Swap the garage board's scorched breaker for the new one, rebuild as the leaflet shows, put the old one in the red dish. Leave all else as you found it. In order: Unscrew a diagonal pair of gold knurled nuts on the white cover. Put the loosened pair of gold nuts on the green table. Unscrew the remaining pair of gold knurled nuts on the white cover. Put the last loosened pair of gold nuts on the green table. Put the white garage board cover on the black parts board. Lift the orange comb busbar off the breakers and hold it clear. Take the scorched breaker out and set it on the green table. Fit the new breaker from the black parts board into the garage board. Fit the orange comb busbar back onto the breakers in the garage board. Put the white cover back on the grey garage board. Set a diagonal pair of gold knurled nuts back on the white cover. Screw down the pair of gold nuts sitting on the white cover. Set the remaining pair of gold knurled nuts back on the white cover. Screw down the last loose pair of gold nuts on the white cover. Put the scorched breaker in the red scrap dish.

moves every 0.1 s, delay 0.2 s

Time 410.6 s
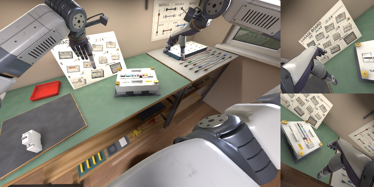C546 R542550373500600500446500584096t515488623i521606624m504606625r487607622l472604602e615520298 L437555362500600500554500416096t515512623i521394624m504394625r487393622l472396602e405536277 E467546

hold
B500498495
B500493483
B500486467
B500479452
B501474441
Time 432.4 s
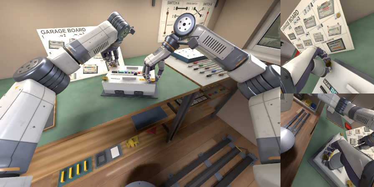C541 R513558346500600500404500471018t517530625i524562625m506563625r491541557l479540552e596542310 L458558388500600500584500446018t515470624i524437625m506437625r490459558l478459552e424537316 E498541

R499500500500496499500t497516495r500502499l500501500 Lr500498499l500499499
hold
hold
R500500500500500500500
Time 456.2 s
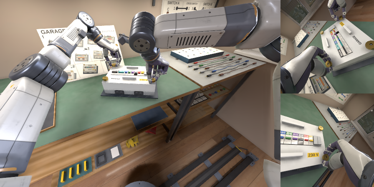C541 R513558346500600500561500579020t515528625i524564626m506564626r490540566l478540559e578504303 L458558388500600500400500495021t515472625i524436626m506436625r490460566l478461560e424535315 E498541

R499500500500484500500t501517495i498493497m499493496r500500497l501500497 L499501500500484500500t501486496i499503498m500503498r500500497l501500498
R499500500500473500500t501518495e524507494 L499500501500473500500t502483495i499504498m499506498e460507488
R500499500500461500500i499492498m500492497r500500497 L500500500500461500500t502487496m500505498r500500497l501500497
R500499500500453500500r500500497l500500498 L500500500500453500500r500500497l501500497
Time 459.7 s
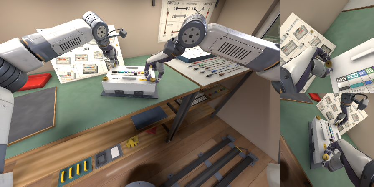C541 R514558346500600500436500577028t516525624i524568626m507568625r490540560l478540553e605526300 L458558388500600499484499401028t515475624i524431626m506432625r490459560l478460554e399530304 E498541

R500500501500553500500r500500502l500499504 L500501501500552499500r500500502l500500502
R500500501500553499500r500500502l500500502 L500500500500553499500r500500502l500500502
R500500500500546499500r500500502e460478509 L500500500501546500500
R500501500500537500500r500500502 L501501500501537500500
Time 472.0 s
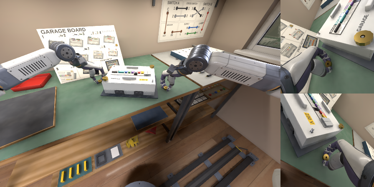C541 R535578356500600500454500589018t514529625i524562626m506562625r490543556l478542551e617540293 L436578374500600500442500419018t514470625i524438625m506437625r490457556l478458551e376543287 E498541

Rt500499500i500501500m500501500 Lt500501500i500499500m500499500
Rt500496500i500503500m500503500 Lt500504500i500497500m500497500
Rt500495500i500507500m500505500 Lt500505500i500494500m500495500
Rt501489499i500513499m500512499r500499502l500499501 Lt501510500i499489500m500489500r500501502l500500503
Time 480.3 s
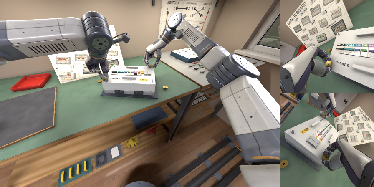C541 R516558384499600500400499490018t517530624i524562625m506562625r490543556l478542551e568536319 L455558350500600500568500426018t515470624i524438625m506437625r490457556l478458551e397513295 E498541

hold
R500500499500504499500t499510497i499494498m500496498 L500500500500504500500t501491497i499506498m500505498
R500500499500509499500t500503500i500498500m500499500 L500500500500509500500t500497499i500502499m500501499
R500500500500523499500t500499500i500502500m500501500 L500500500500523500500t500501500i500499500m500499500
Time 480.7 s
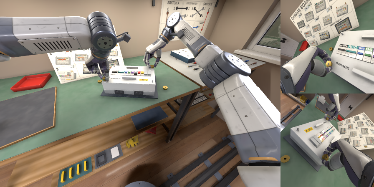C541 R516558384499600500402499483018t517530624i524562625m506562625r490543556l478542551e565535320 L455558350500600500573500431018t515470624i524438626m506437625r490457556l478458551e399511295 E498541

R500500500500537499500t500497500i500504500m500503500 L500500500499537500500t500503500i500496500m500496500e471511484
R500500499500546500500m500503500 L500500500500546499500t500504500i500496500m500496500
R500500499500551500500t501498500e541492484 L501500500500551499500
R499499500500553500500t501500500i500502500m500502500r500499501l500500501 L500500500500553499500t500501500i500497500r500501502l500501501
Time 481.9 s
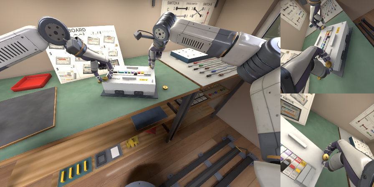C541 R516558384500600500513500599027t516526624i524568625m506568625r490541563l479538557e579521312 L455558350499600500413499451028t515475624i524432625m506433625r490460563l479460558e378535288 E498541

R500500499500555499500r500500502l500500501 L501499500501555500500r500500502
R499501499499545500500l500500501 L500501500500545500500r500500502
R499501499499525500500 L500501500500525500500
Ll500501500
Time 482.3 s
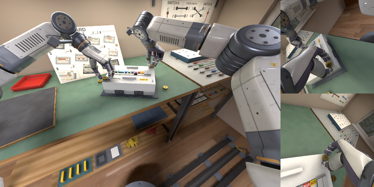C541 R516557384500600501573499569027t516526624i524568625m506568625r490541565l479539558e563518315 L455558350500600500402500518028t515475624i524432625m506432625r490460565l478460559e387537297 E498541

hold
hold
Rt499504500i500495500m500495500 Lt500495500i500505500m500504500
R500501501500498500500 L500501501500498500500
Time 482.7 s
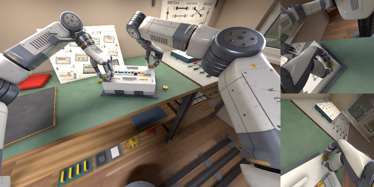C541 R516557384500600500586500551027t516526624i524568625m506568625r490541566l479539559e556519316 L455558350500600500408500539028t515475624i524432625m506432625r490460566l478461559e391538301 E498541

R500501500500497500500t500504500i500495500m500495500 L500500500500497500500i500505500m500504500
R500500500500495500500t500499500i500495500m500499500 L500500500500495500500t500501500i500506500m500504500
R500500500500489500500t500502499i500498499m500498499e511495498 L501500500500489500500i500501500m500504501e492496493
R500500500500481500500t500509498i499496499m500495498r500500499l500501499 L500500500500480500500t501495499i500502499m500501500
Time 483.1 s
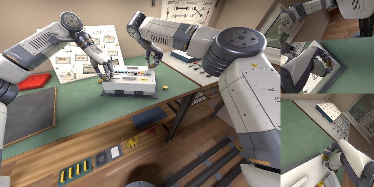C541 R516558384500600500584500554021t515528624i524564626m506564626r490541566l479539559e557519316 L455558350500600500407500536021t515472625i524436626m506436625r490460566l478461559e391538301 E498541

R500500499500465500500t501515496i499495498m500493497r500500497l501500497 L499500500500464500500t501488497i499503498m500501498r500500498l501499498
R500500500499450500500t501516496i499493498m500493497l501501497 L499500500500450500500t501486497i499505499m500502498r500500497
R500500500500444501500m499492497r500500497e553508491 L500499500500444500500i499506498m500504498l501499497e472488468
R500500500500444501500r500500497l501501498 L501499500500444500500i499507498m500506498r500500497e480479470
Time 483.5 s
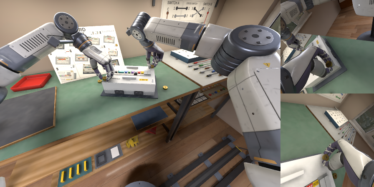C541 R516558384501600500566500575019t515529624i524563625m506563625r490541565l479539558e565519314 L455558350500600500400500508020t515471624i524437625m506436625r490460566l478461559e385537296 E498541

R500500499500445501500l500500498 L501499500500445500500t502488497i498508498r500500497l500500498
R500500500500446500500i499493498r500500497l500500498 L500499500500447499500t503486496i498508498r500500497l500500498e496476484
R500500500500447500500 L500499500500448499500t503485496m500506498r500500497l500500498
R500500500500448500500t500515496r500501497l500501498 L500499500500447500500r500500497l500499498
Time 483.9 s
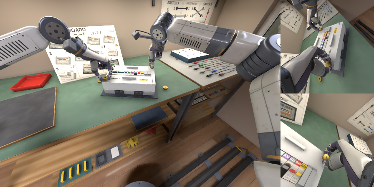C541 R516558384500600500483500599018t516530624i524563625m505563625r490541561l479540555e587526311 L455558350499600499431499428019t514471624i524437625m506437625r490460562l479460556e376528283 E498541

R500500500500448501500 L501500500500446500500m500506497l500499498
R500500500500448500500 L501499500500447500500e529470514
R500500500500448500500r499501498l500501498 L500499500500448500500r500499498l500499498
R500500500500452500500 L500499500500452501500e538470516
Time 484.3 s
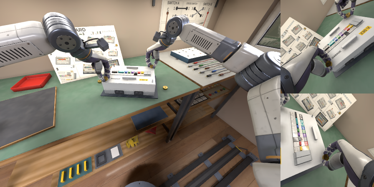C541 R516558384500600500427500568018t515530624i524563625m505563625r490541558l479540553e589534312 L455558350500600499489500401018t514470624i524437626m506436625r490460559l479459553e380521284 E498541

R500500500500458500500 L500499500500458501500
R500500500500461500500 L500499500499461501500r499499499e535480514
R499500500500472500500 L500499500499472500500
hold
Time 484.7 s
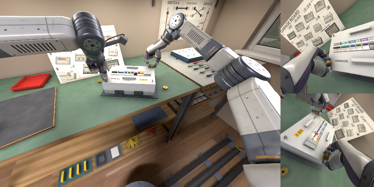C541 R516558384500600500400500508018t515530624i524563625m505562625r490542556l478541551e575537318 L455558350500600501553500415018t515470624i524437626m506436625r490459557l478458551e394509290 E498541

R500500500501497499500 Lr500498499
hold
Rt499515495m501493497r500501500
hold
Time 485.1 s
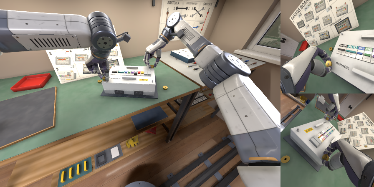C541 R516558384499600500401499483018t516530624i524562625m505562625r490542556l478541551e565536320 L455558350500600500572500431018t515470624i524437626m506437625r490458556l478458551e400507292 E498541

hold
hold
hold
R500500500500503500500t499510497i499495498m500496498 L500499500500503500500t502490497i499506498m500504498
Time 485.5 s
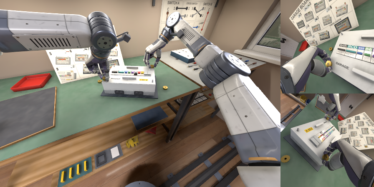C541 R516558384500600500402500483018t515530624i524562625m507563625r490543556l478541551e565536320 L455558350500600500572500431018t515470624i524437626m506437625r490457556l478458551e400507292 E498541

R500500500500509500500t500502500i500499500m500499500 L500499500500508500500t500498500i500501500m500501500
R500500500500523500500t500499500i500502500m500501500 L500499500500522500500t500502500i500498500m500498500
R500500500500537500500t501497500i500504500m500503500 L500499500500536500500t500503500i500496500m500496500e470513485
R500500499500546500500t501497500i500504500m500504500 L500500499500546500500t500503500m500496500
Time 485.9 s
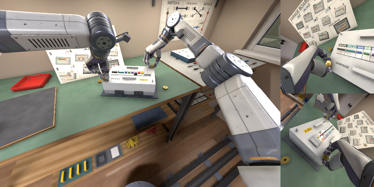C541 R516558384500600500400500492020t514528624i524563625m507563625r490543556l478541551e571537319 L455558350500600500566500425020t515471625i524436626m506436625r490457556l478458551e397508291 E498541

R500500499500551500500e542492484 L500500499500551500500e461525480
R500499500501553501500t500499500i500502500m500502500 L499501500500553499500i500498500m500500501r500501502l500501501
R499499500501552501500r500500503l500499501 L499500500500553499500r500503503l500500503
R499500499500552501500r500499504l500498505 L499500500500552499500r500502506l500501503e478527490
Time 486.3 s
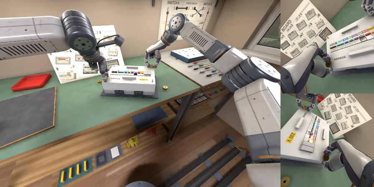C541 R516558384501600500417501555027t515525624i524567625m507567625r490543556l478541551e588535313 L456558350500600499506499400027t515474625i524433626m506432625r490457556l478458551e382517284 E498541

R499500500500552501500r500496505l500499504 L499500501500551499500m500499500r500501504l501502506
R500500500500552500500i499500500r500498506l501499506e481475500 L499500501500551499500m500499500
R499500501500552500500r500500504 L500501501500552499500r500500502l500500503
R499500501500552500500r500501503l501499504 L500501501501553499500r500500502l500500502
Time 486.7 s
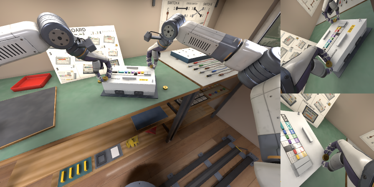C541 R516558384500600500475500597027t515525624i524568625m507568625r490540561l478540555e586526311 L455558350500600499437499422027t515474625i524432626m506432626r490460561l478460556e376528283 E498541

R500500501500553500500r500500502l500500502e456484507 L500501500501553500500r500500502e517514525
R500500500500555500500 L500500500500554500500r500500502
R500499499500555500500 L500500500500555500500r500500502
R499500499499546500500r500500501 L500501501500547499500r500500502e531503528
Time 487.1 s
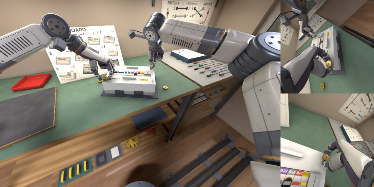C541 R516558384500600500548500588027t515525624i523568625m507568625r490540565l478539559e569519314 L455558350500600500401500486028t515474625i524432626m506432626r490460564l478461559e383534293 E498541

R499501499499527500500 L501501501500527500500
L501499499500509501500
hold
hold
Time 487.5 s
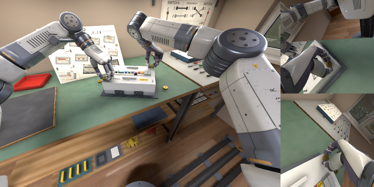C541 R516558384500600500585500553027t515525624i523568625m507568625r490540566l478539559e557520315 L455558350501600499407501537028t515474625i524432626m506432626r490460565l478461559e391535300 E498541

hold
hold
L500501501
hold
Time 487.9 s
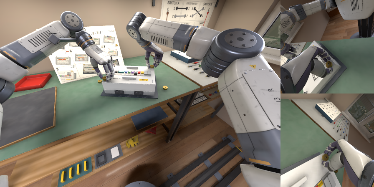C541 R516558384500600500586500552027t515525624i523568625m507568625r490540566l478539559e557520316 L455558350500600499408500538028t515474625i524432626m506432626r490460566l478461559e391535300 E498541

hold
hold
Rt500505500i500496500m499495500 L500501500500499500500t500494500i500506500m500506500
R500499500500499500500
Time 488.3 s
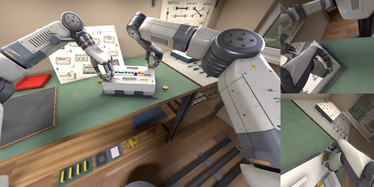C541 R516558384500600500585500552027t515525624i523568625m507568625r490540566l478539559e557520316 L455558350500600500408500538028t515474625i524432626m506432626r490460566l478461559e391535300 E498541

R500499500500498500500t500505500i500496500m500495500 L500500500500498500500t500494500i500507500m500506500
R500500500500496500500t500499500i501500500m500495500 L500500500500495500500t500500499i500507499
R500500500500489500500t500505499i500498500m500497499r500500499 L500500500500489500500t501493498i499504499m500503499
R500500500500480500500t501512497i499495499m500495498r500500497l501500498e521495496 L500500500500480500500t501486496i499505498m500506497r500500497l501500498
